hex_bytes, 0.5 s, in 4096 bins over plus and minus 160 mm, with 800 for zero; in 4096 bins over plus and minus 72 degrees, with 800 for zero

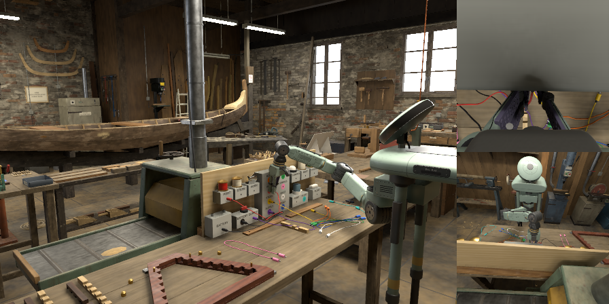R 241 520 1887, -17 97 17, 71 0 70, 13. Base. Camera 698, 0 16 99, 100 2 0

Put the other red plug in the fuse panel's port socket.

7FB8017FB8047FB7F9C4E800800800
